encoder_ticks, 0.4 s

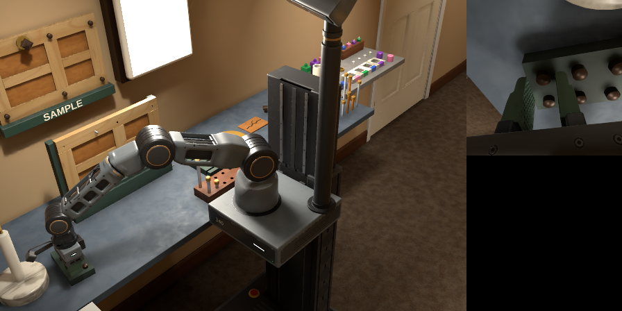R joints 25 62 62 0 55 -19, 594 -252 870, 0 0 -100, -10 -99 0, 28. Torso joints 542. Base. Camera 960 883 1964, -56 -61 -56, -71 70 -5
2336,2757,2758,2049,2676,1827,28,542,0,0,2048

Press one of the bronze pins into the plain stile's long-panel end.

2336,2775,2753,2049,2663,1827,0,542,0,0,2048
